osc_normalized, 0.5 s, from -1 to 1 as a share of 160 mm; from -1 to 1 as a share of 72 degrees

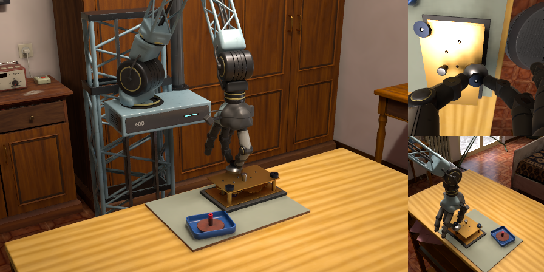R 605 77 106, 0 0 -100, -100 -7 0, 23, tips 0 -24 176, 30 97 176, 0 22 179, -30 96 176. Camera 1799 -636 699, -83 43 -35, 46 89 -1

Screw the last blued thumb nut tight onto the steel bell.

[0.078, -0.093, 0.436, 0.000, -0.001, 0.007, 0.21, 0.000, -0.112, 0.001, 0.000, 0.144, -0.096, 0.000, 0.108, -0.004, 0.000, 0.165, -0.108]
